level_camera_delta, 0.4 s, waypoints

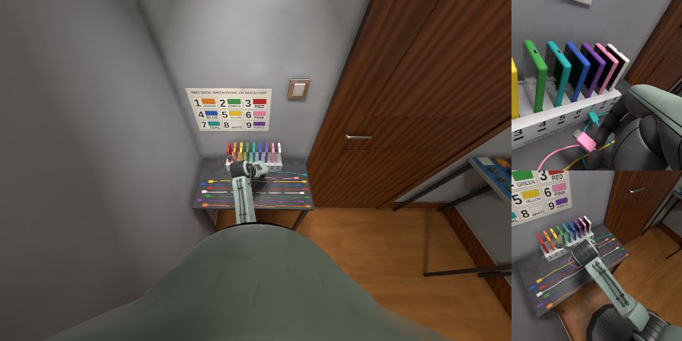R -8 775 516, -16 97 16, 82 4 57, 2, tips 22 41 129, 25 69 131, 8 54 76, -14 52 68. Base. Camera 1644, 0 82 58, 100 0 0

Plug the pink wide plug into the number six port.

R531546517500530499498t501509496i501493497m500500501r500500500
